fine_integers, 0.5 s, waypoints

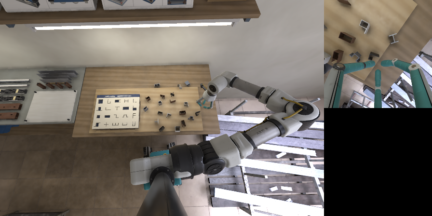R 381 -377 1002, -1 0 -100, -6 -100 0, 17, tips 0 -15 199, 13 7 199, -13 7 200. Base. Camera 31 -28 1972, 36 -4 -93, -14 -99 -1
38127,-37673,100230,-31388,946,88,1663,0,-1464,19925,1280,746,19920,-1271,737,19963,0,0,0

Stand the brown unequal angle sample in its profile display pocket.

38167,-37727,100221,-31368,965,83,1712,0,-1486,19931,1316,754,19930,-1264,725,19930,6654,12768,-18
